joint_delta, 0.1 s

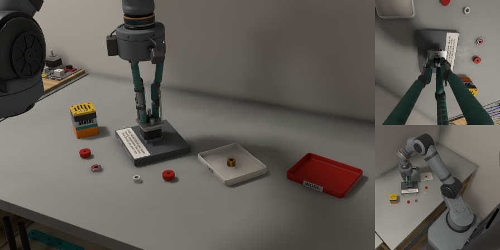R joints 30 -34 42 99 -12 45 -103, 585 -51 76, 0 -1 -100, -99 -10 0, 21. Torso joints 816. Base. Camera -217 -584 535, 78 42 -46, 46 -89 -3

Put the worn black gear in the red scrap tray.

R499501487500496516495491 B500500500
